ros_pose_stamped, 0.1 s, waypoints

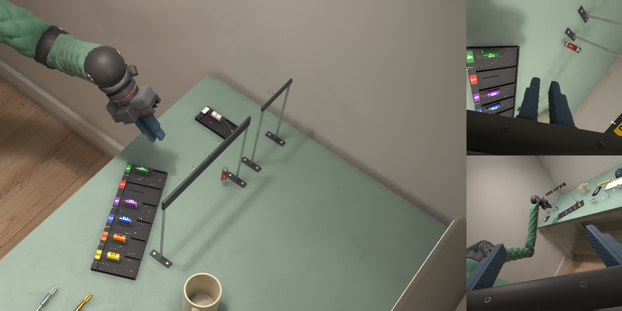R 552 -112 398, -6 100 -7, 90 2 -43, 110. L 436 931 150, 27 56 -79, 21 76 61, 14. Camera 1511 916 1555, -59 11 -80, 4 99 11
right_pose: {position: {x: 0.5517, y: -0.1119, z: 0.3983}, orientation: {x: -0.608, y: -0.408, z: -0.346, w: 0.587}}
right_gripper: {position: 0.1100}
left_pose: {position: {x: 0.4356, y: 0.9313, z: 0.1505}, orientation: {x: 0.146, y: 0.934, z: 0.313, w: 0.094}}
left_gripper: {position: 0.0140}

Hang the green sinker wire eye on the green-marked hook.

right_pose: {position: {x: 0.5517, y: -0.1120, z: 0.3983}, orientation: {x: -0.608, y: -0.408, z: -0.347, w: 0.587}}
left_pose: {position: {x: 0.4410, y: 0.8730, z: 0.0968}, orientation: {x: -0.158, y: 0.950, z: 0.232, w: 0.134}}
